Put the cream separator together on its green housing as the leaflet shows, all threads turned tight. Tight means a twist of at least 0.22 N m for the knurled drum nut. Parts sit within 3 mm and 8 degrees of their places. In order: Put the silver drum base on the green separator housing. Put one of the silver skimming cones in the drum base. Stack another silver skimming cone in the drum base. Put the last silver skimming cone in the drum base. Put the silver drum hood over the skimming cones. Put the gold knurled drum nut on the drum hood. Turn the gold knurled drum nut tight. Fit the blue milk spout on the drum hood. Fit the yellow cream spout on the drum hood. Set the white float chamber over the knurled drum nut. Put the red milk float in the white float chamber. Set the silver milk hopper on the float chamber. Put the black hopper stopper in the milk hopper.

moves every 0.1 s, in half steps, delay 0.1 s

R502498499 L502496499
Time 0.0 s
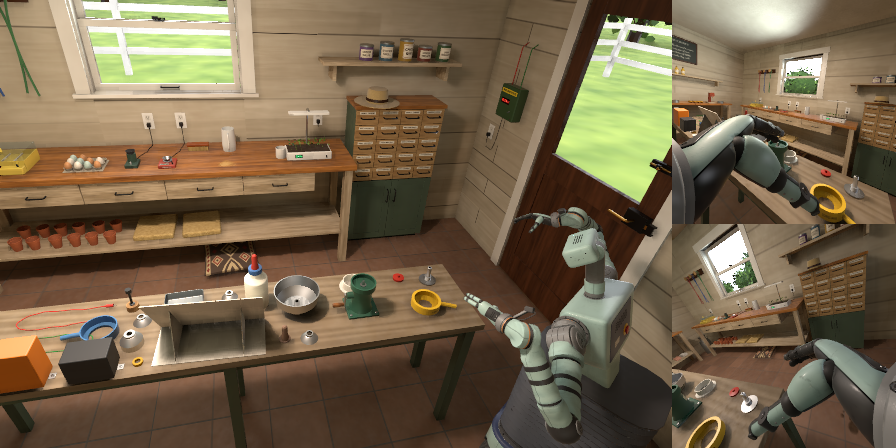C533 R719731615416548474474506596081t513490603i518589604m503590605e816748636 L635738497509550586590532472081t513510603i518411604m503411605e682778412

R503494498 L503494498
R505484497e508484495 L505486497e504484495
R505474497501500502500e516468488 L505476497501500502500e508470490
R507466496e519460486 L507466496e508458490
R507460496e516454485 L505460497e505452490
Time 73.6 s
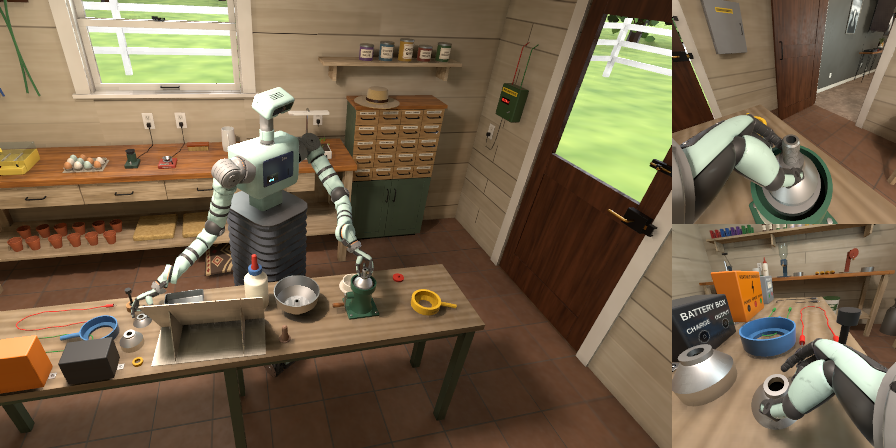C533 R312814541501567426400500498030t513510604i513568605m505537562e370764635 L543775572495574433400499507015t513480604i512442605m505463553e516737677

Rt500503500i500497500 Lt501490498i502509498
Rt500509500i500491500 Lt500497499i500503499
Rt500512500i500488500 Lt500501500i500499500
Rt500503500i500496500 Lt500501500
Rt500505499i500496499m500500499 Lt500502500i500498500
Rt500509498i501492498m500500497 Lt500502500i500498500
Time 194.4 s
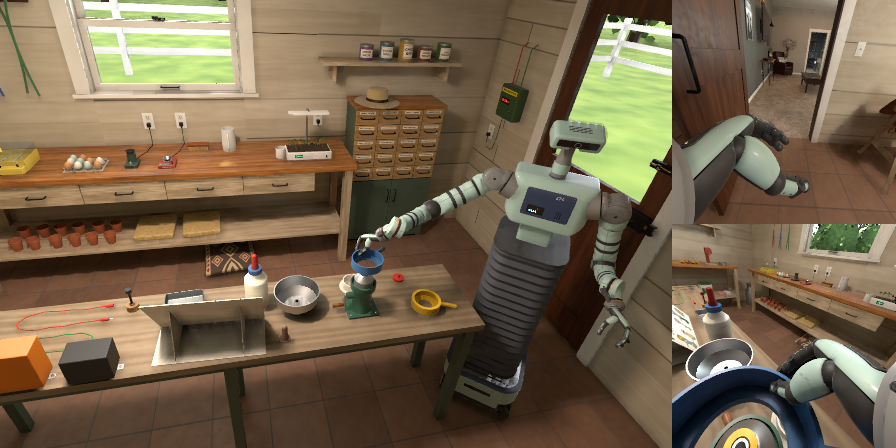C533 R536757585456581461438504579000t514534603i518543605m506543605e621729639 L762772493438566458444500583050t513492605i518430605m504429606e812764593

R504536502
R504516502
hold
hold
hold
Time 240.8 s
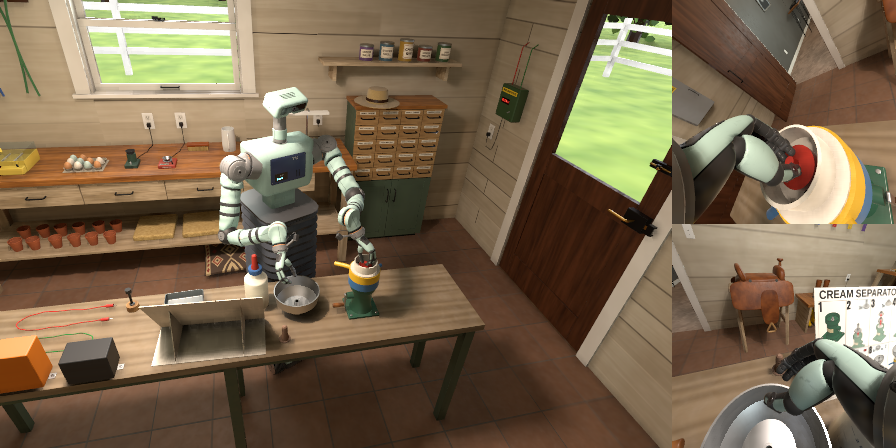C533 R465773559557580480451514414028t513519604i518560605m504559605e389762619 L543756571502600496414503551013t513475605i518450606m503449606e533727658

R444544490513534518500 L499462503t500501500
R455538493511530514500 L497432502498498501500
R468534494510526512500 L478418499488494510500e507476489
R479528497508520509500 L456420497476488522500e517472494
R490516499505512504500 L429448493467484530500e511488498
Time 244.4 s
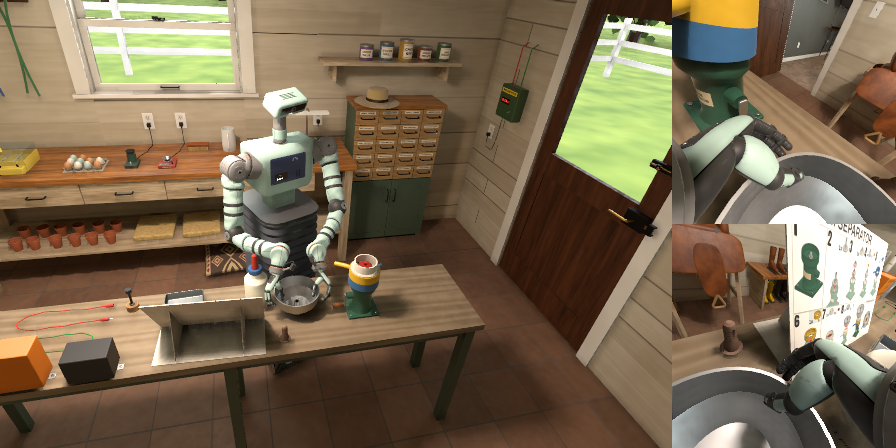C533 R453800555538590478425516436028t513519604i518560605m504559605e395764625 L495800564460559430409471528026t512480605i518441606m503442606e513749669

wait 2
Rt500505500i500496500m500495500 Lt500494500i500506500m500506500
hold
Ri500496500m500494500 Lt500494500i500506500m500507500
Rt500504500i500496500m500494500 Lt500495500i500507500m500507500
Ri500496500m500494500 Lt500495500i500506500m500507500
Rt500503500i500496500m500494499 Lt500495500i500507500m500507499
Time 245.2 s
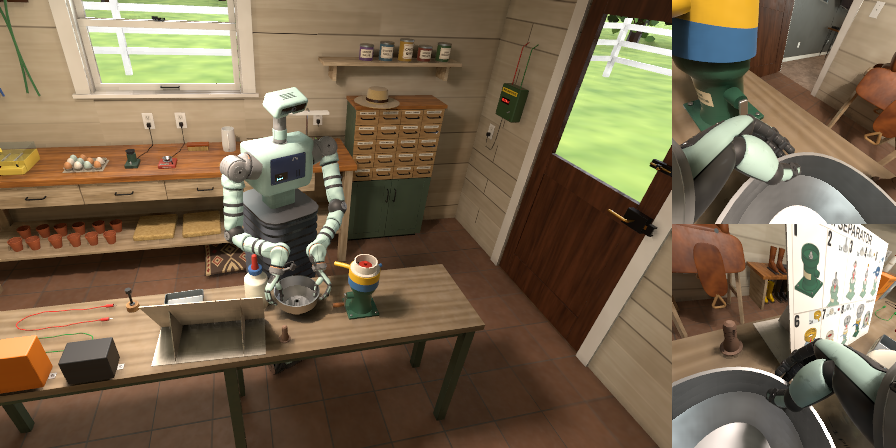C533 R453800555538590478425516436016t513525604i518554605m504552606e395764625 L495800564460559430409471528010t513472605i518450606m503451606e513749669

Rt500504500i500495500m500494499 Lt500495500i500507500m500507499
Rt500504500i500495500m500495500 Lt500495500i500506499m501502499
Rt500504500i500495500m500496500 Lt500497500m501502499
Rt500504500i500495500m500501500 L499498503t501489496i499508497m501505497
Rt500504500i500495500 Lt503479490i498514494m500509496
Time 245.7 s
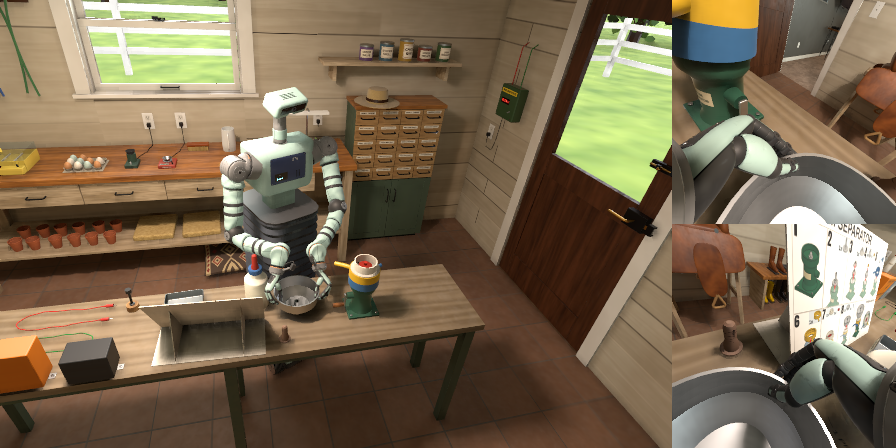C533 R453800554538590478425515436003t513531604i518547605m504546606e395764625 L495800564460559430409471528000t513468605i518457605m504455606e513749669

Rt500504500i500495500 Lt504472484i498518490m501512494
R501488502t500505500 L501488502t504473485e506496498
R499470503t500505498i500495498m500498499 L501470502t504472486i498518491m500512494e513496501
R499456503t502516493i499489494m500494497 L499456503t505472486e517496504
R501450502t504525486i498483490m500491495 L499450503e517496504
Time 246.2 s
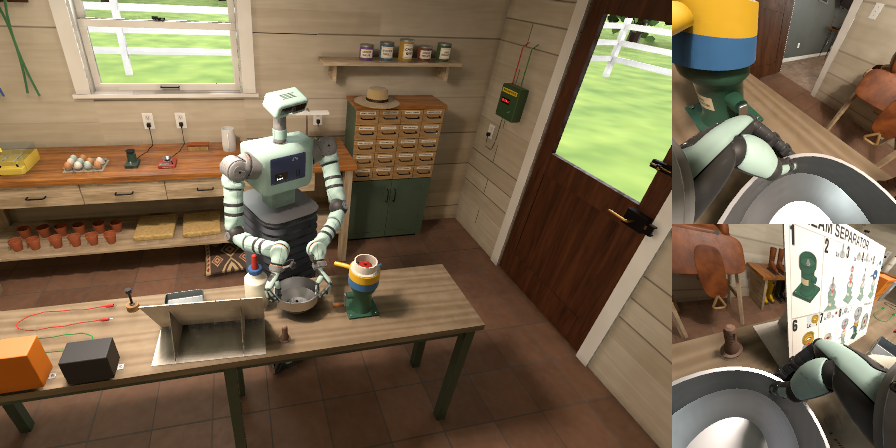C533 R453796555538590478425516436000t513533605i518543606m504546605e395764625 L495797564460559430409471528000t511467604i517459605m505456606e515748669

R502454503t504527485i498483490m500491495 L499452503e511496503
R499460503i498483491m501491496 L499462503t508471485i499515492e508498502
R499472503 L501474502e506498498
Le503498498
R501494502 L499494503
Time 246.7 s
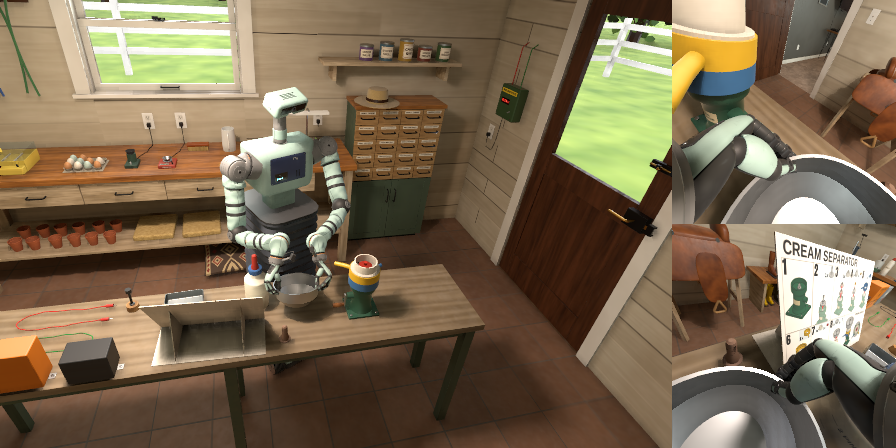C533 R453787555538590478425516436000t512535604i517543605m504545605e398765626 L495787564460559430409471528000t510467604i517460605m503456606e518748670

hold
R499496503
R499482503 L499482503500498500500
R500456500500498500500 L501456502t509471484i499515492
R504432495502496499500e529496489 L501434502501496502500e507492493
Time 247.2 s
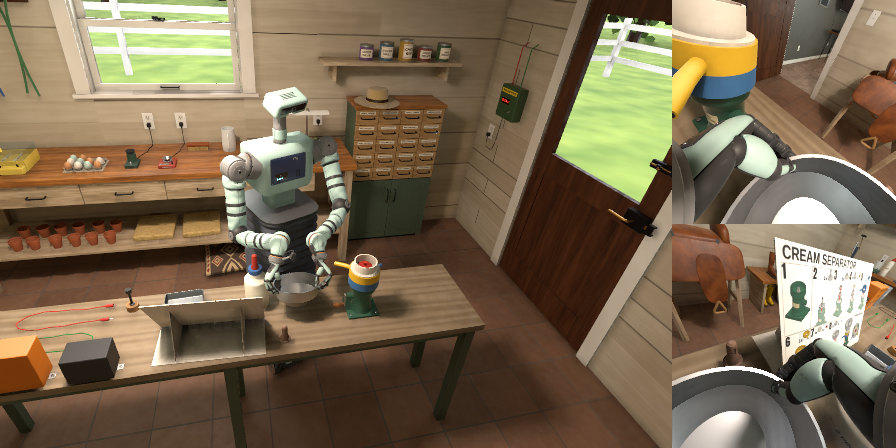C533 R453783554538590478426516435000t512535604i517543605m504545605e400764626 L495783564460559430408471528000t510467604i517460605m503456606e518748670

R507420489503492501500e541492479 L504420502504492502500e504490488
R513416483504490502500e556488472 L508414497506490501500e495488482
R518414479506490501500e567482467 L513414494506490501500e492484476
R525416475506488501500 L518418491507490503500e493480474
R532420473506488501500t506526486 L526420488507488503500e494474468
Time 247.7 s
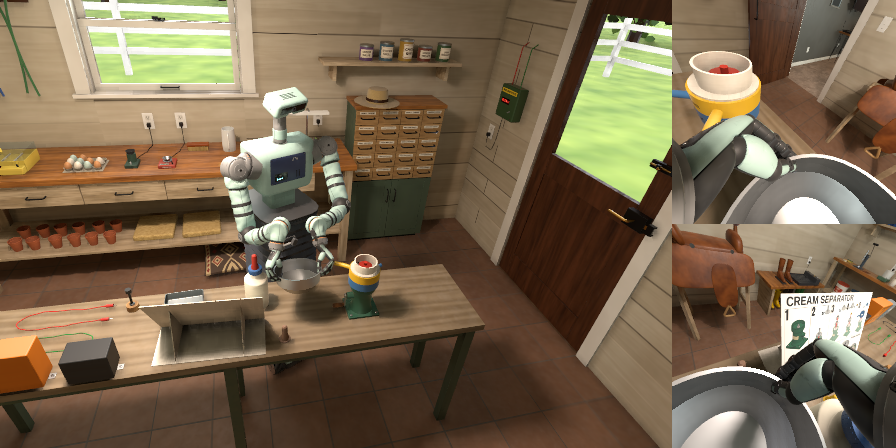C533 R456763550539591485431518430000t512535604i517543605m504545605e412762620 L497764563465561429407469519000t510467604i518461604m503456606e518745666

R542426469506490501500 L535424485506488501500
R553432464504490502500 L544430480506488501500
R560438464504490502500 L553440479506490501500t510471485i498514493
R567444467504490502500 L559446482504490502500
R572448476503488501500e544442453 L565448490504488502500
